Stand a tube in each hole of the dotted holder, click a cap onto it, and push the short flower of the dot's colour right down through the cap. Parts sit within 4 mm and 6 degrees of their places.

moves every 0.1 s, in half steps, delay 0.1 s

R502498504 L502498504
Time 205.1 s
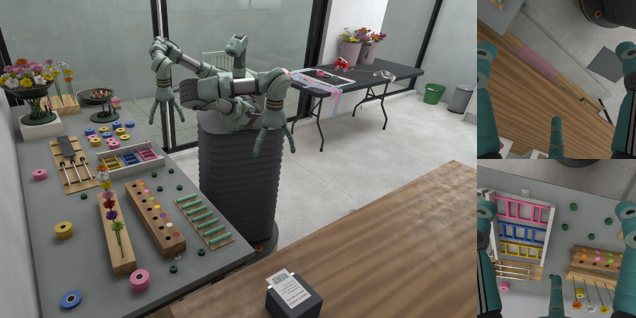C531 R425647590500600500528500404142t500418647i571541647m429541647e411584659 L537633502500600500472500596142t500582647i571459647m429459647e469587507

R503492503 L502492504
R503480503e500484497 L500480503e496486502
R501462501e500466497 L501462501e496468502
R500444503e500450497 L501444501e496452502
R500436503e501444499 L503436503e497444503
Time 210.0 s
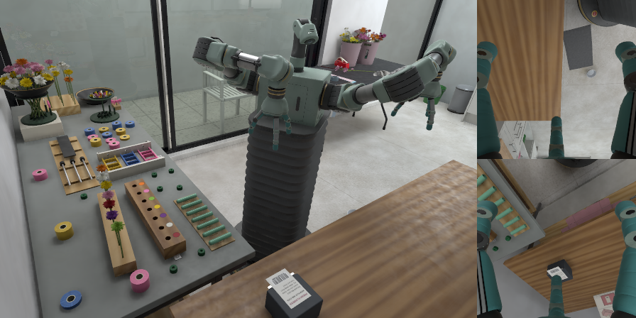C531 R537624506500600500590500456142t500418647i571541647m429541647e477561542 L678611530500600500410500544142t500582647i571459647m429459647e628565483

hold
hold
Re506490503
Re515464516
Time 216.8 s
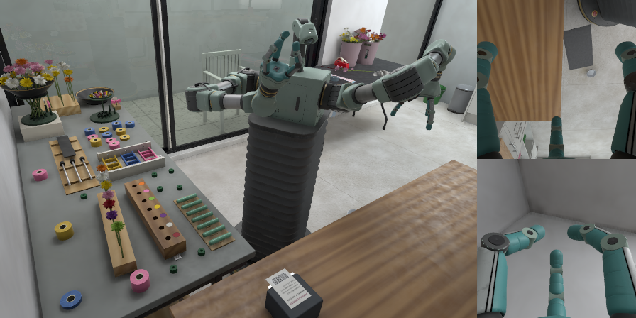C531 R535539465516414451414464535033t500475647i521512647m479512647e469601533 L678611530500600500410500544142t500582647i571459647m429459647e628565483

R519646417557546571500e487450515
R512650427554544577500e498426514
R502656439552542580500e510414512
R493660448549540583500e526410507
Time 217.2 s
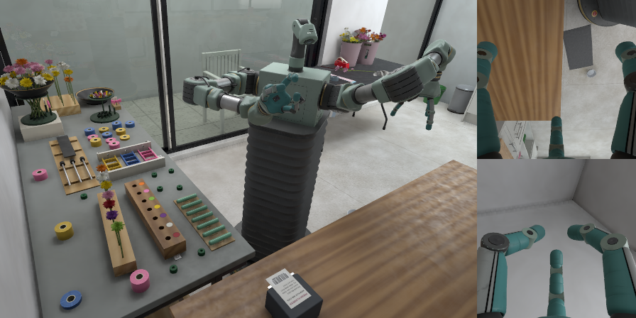C531 R539565447525445420446423535033t500475647i521512647m479512647e467593536 L677611530500600500410500544142t500582647i571459647m429459647e628565483

R484664458548536587500
R479658467546532589500
R478626480537524572500
R481588491528514553500
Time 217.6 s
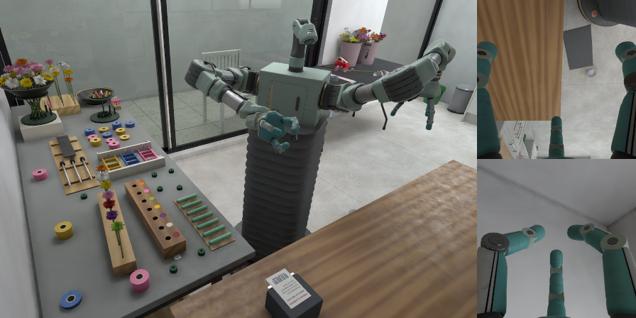C531 R537595438523484404498401516033t500475647i521512647m479512647e472579537 L678611530500600500410500544142t500582647i571459647m429459647e628565483

R484560499520508537500
R489552503518506533500e545458498
R492554503517506532500e599422498
R493554502516506533500e661394501
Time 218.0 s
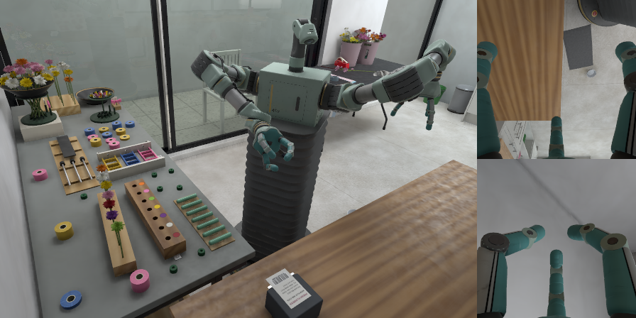C531 R533610437518505402527404500033t500475647i521512647m479512647e478571536 L677611530500600500410500544142t500582647i571459647m429459647e628565483

R485552502514504535500e657414503
R483532504510502525500e601456503
hold
hold
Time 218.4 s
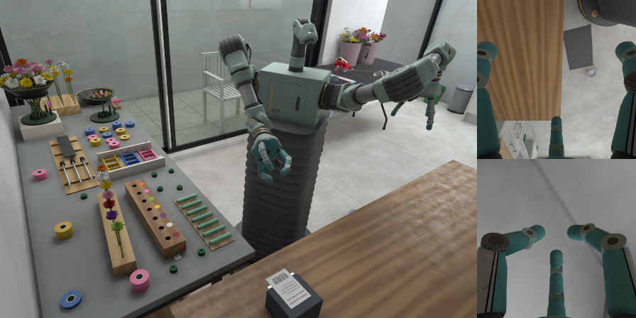C531 R532619437514517402545411491033t500475647i521512647m479512647e501557536 L678611530500600500410500544142t500582647i571459647m429459647e629565483

hold
R497498503
hold
hold
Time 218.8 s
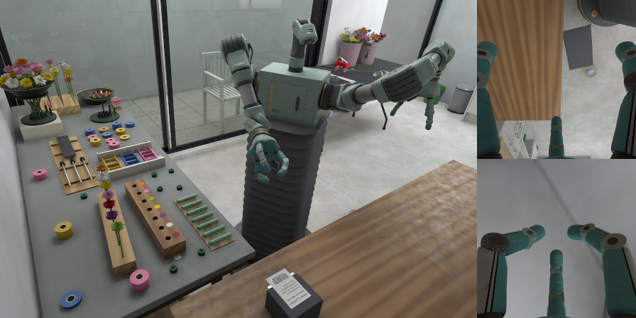C531 R530620437513518402545411490033t500475647i521512647m479512647e502556536 L677611530500600500410500544142t500582647i571459647m429459647e628565483

hold
R499496504
R497494506
R496494507
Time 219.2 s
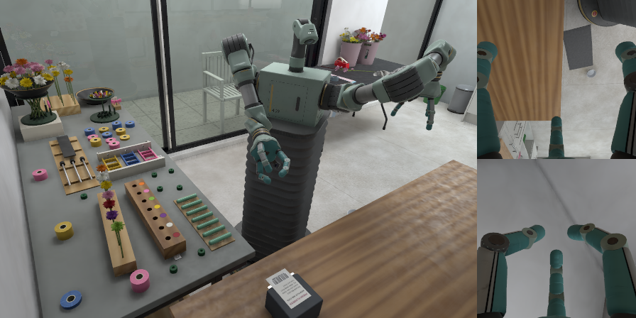C531 R531620437513518402546412490033t500475647i521512647m479512647e502556536 L678611530500600500410500544142t500582647i571459647m429459647e628565483

hold
hold
hold
hold
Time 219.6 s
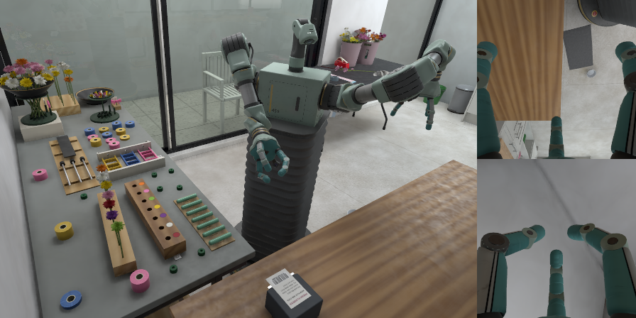C531 R531619437513518402545411490033t500475647i521512647m479512647e502556537 L677611530500600500410500544142t500582647i571459647m429459647e628565483

R502500504
R507502504503498500500
R516510506506494500500
R526514507508488500500
R536522511511484499500
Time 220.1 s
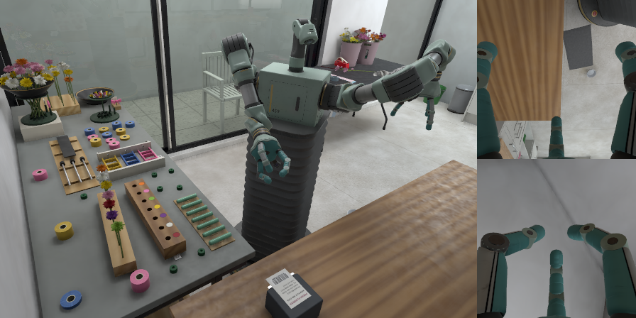C531 R532620437514519403546412489033t500475647i521512647m479512647e502556537 L677611530500600500410500544142t500582647i571459647m429459647e628565483

R546526512514478499500
R555530517517474499500e473526488
R559532521520470499500e468530487
R565534527520468499500e465532487
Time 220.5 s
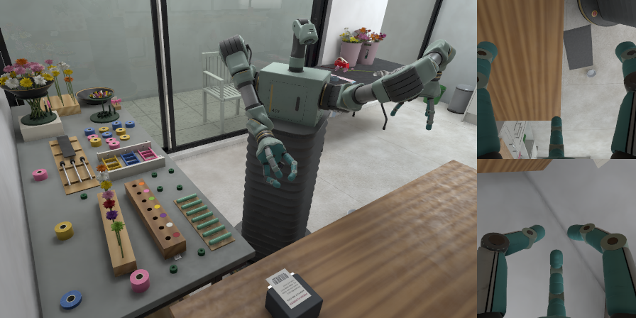C531 R540625438525526407546412488033t500475647i521512647m479512647e500558536 L678611530500600500410500544142t500582647i571459647m429459647e628565483

R565536532521466500500e465536487
R568534538523462502500
R563532544523460502500
R559530548523458505500
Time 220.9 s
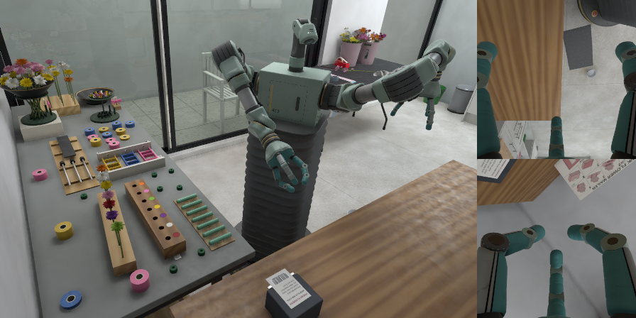C531 R554633444545539420550414486033t500475647i521512647m479512647e492565534 L678611530500600500410500544142t500582647i571459647m429459647e628565483

R548526552522456506500
R541524553519456509500
R526522554517456511500
R515522555516458512500
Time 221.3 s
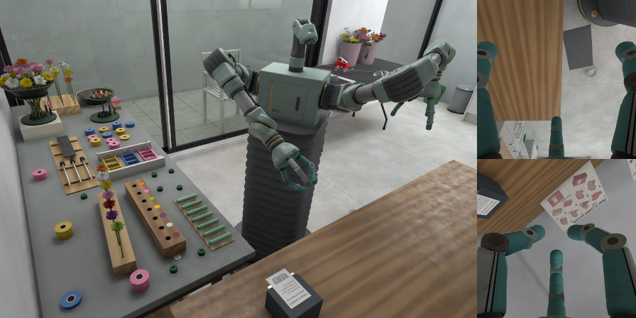C531 R562638452560549437555417488033t500475647i521512647m479512647e487570533 L678611530500600500410500544142t500582647i571459647m429459647e628565483

R501522552515460513500
R485522549514462518500e453562498
R472524545511464521500e455564499
R454526539509466522500e455564502
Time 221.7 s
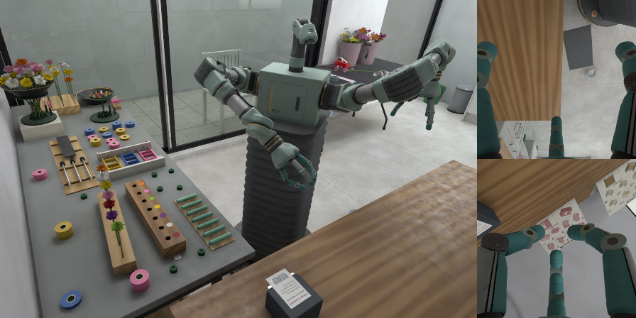C531 R564642461569559458563423495033t500475647i521512647m479512647e479579533 L677611530500600500410500544142t500582647i571459647m429459647e628565483

R442528534508470524500e458562505
R431528529507472525500e458564508
R420530525507476528500e462560509
R412532520506480529500e464560510
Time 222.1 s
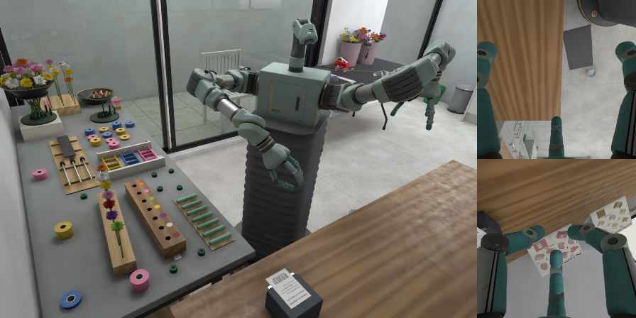C531 R555648467566570474573432504033t500475647i521512647m479512647e471589534 L677611530500600500410500544142t500582647i571459647m429459647e628565483

R406532517506484529500e468554511
R403532514503486530500e471552511
R399532513504488528500e474544514
R401530513504490528500e477540514
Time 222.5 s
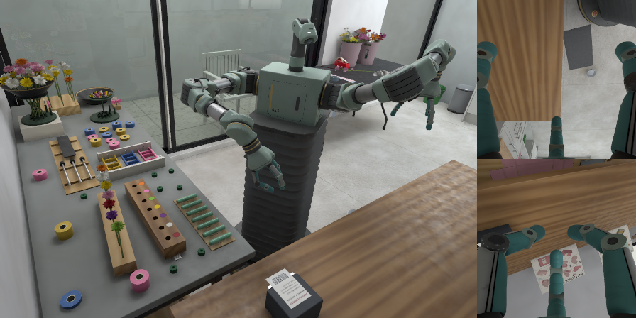C531 R539654470555582483583445510033t500475647i521512647m479512647e465598536 L678611530500600500410500544142t500582647i571459647m429459647e629565483

R403526511505494527500e479538511
R410522510504496525500e483538509
R415520509504496522500e485532508
R425524510504496520500e488530510
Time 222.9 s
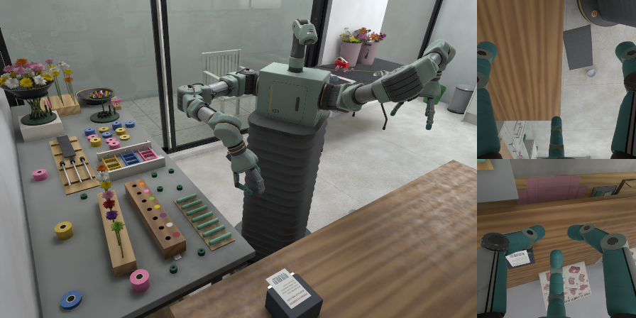C531 R522659472543590488590459512033t500475647i521512647m479512647e460604539 L677611530500600500410500544142t500582647i571459647m429459647e629564483

R435516511504498517500e489522509
R447510508502500515500e494514503
R458508508502500513500e497514503
R472504507e499514501
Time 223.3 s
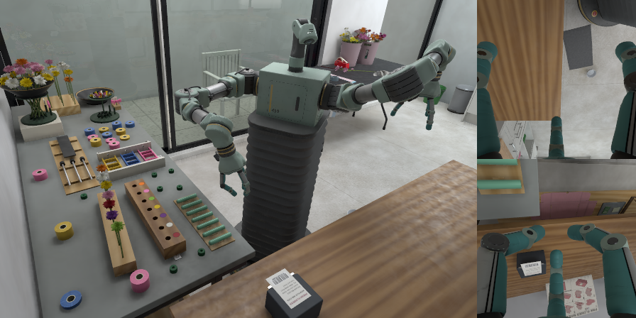C531 R510663474533594491594468513033t500475647i521512647m479512647e457608541 L677611530500600500410500544142t500582647i571459647m429459647e629565483

R485498505
hold
hold
hold
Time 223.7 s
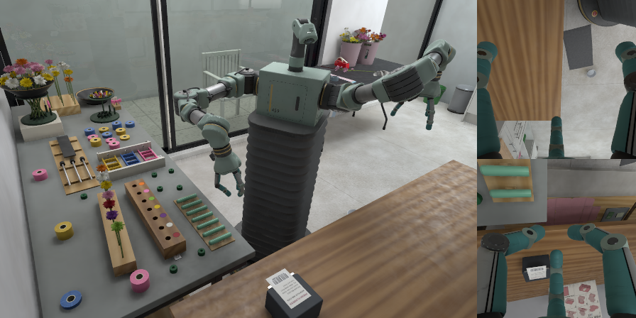C531 R506664474530595492595471513033t500475647i521512647m479512647e457610542 L678611530500600500410500544142t500582647i571459647m429459647e629565483

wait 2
R500494500499498504500
R499494499496494513500
R495518490490488532500
R492552482485480552500
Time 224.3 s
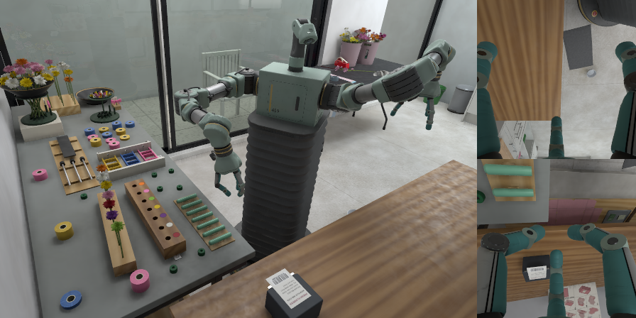C531 R506663474526596492596476515033t500475647i521512647m479512647e457609542 L677611530500600500410500544142t500582647i571459647m429459647e629565483

R487592472478470577500
R486616465473462595500
R484626467472460602500
R487622469475462596500
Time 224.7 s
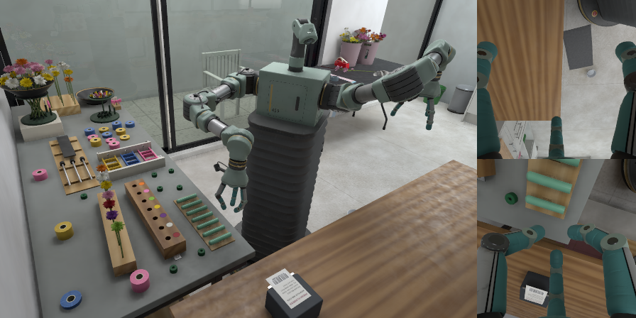C531 R503680468483597481592522533033t500475647i521512647m479512647e466611535 L678611530500600500410500544142t500582647i571459647m429459647e629565483

R492600482481472574500
R497576494488482549500
R499542501494492524500
hold
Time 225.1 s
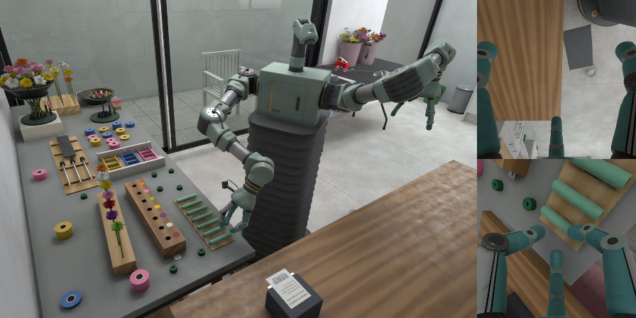C531 R500696464450580468568560542033t500475647i521512647m479512647e481621528 L678611530500600500410500544142t500582647i571459647m429459647e629565483

hold
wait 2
R500498503
hold
R497500503
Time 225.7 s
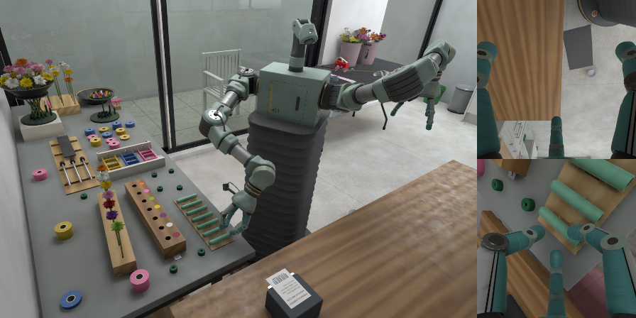C531 R500698464448579467566562542033t500475647i521512647m479512647e483624528 L678611530500600500410500544142t500582647i571459647m429459647e628565483

hold
hold
hold
R500516503500498500500
R502534504500494500500
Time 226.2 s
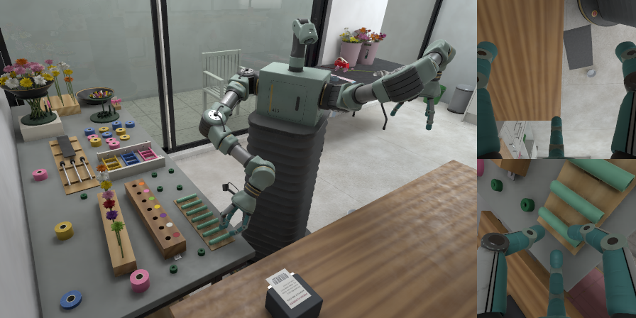C531 R500698464448579467567562542033t500475647i521512647m479512647e483624528 L677611530500600500410500544142t500582647i571459647m429459647e629565483

R502544507
R500534506
R499520504
hold
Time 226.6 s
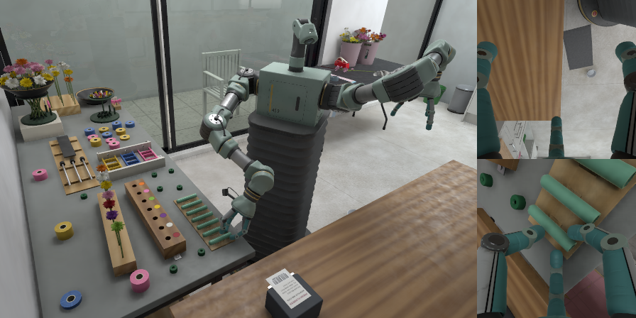C531 R500704465449579466565561544033t500475647i521512647m479512647e483628529 L678611530500600500410500544142t500582647i571459647m429459647e629565483

hold
R500498503
hold
hold
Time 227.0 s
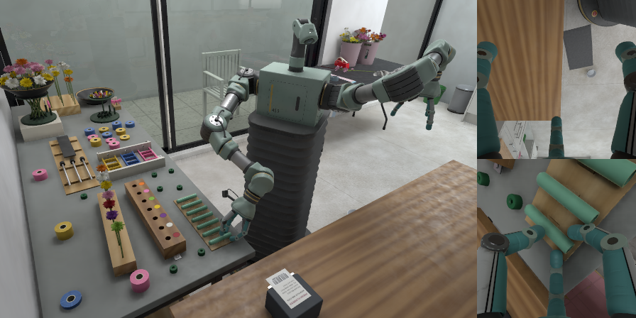C531 R500705465449579466565562544033t500475647i521512647m479512647e484629529 L678611530500600500410500544142t500582647i571459647m429459647e629565483

Ri501501500m499501500
Ri494497500m507496500
Ri492496499m509495498
Rm509495498
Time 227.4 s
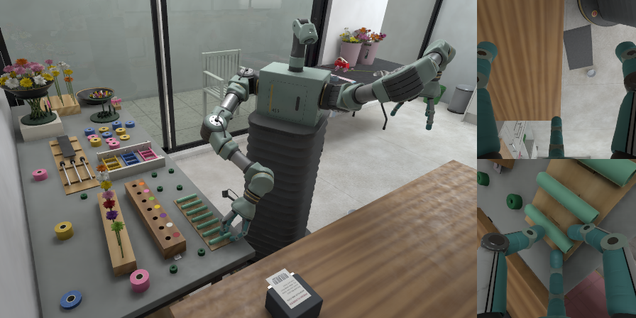C531 R500706465449579466565562544032t500475647i521511647m480511647e484629529 L678611530500600500410500544142t500582647i571459647m429459647e628565483

Rm510495497
Rm510495496
Rm510496496
Ri495499499m507498497
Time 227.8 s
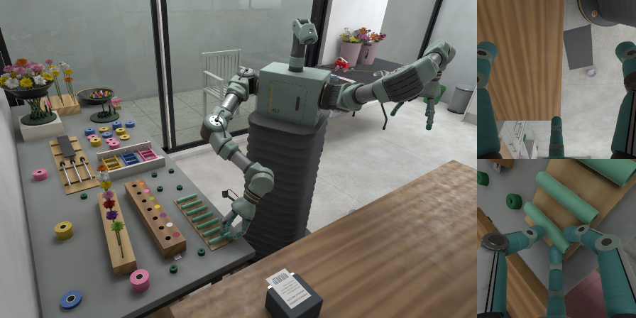C531 R500706465449579466565562544023t500475647i517508647m487506646e484629529 L678611530500600500410500544142t500582647i571459647m429459647e628565483

Rm505500498
Ri493498498m504501499
Ri492498497m503502499
hold
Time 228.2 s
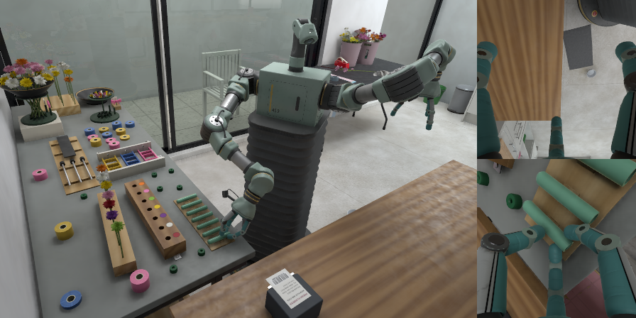C531 R500706465449579466565562544022t500475647i518508648m489505645e484629529 L678611530500600500410500544142t500582647i571459647m429459647e628565483

hold
hold
hold
hold
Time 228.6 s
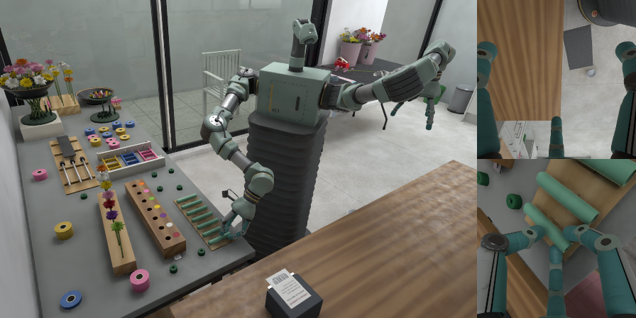C531 R500706465449579466565562544023t500475647i517508647m487506646e484629529 L678611530500600500410500544142t500582647i571459647m429459647e628565483

hold
R499472504
R497452503497502497500
R492436500490510488500
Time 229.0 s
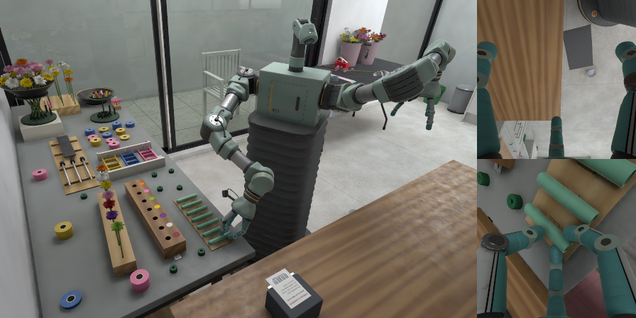C531 R500704465449579466565562544023t500475647i517508647m487506646e484629529 L678611530500600500410500544142t500582647i571459647m429459647e629565483

R482438499479522475500
R457438493465538455500
R430436488455550437500
R403436482450558422500
